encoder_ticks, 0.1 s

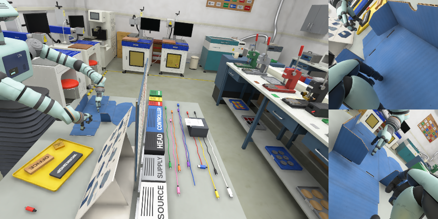R joints 91 58 -120 73 -6 44 63, 553 -220 902, 6 19 -98, 28 94 20, 29, tips 13 11 90, 13 67 91, 5 37 63. L joints 60 34 -56 73 104 -65 -23, 534 50 863, 1 0 -100, -20 98 -1, 52, tips 10 5 104, 12 -82 106, 5 -38 53. Torso joints 277. Base. Camera 921 -1039 1538, 7 86 -51, 99 -2 11
3081,2707,685,2883,1985,2551,2767,29,13,11,90,13,67,91,5,37,63,2734,2429,1406,2882,3235,1303,1789,52,10,5,104,12,-82,106,5,-38,53,277,0,0,2048

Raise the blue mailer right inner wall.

3024,2718,705,2861,1980,2579,2709,29,13,11,90,13,68,91,5,37,63,2726,2420,1405,2864,3234,1308,1771,37,13,-8,106,13,-72,107,5,-38,53,276,0,0,2048
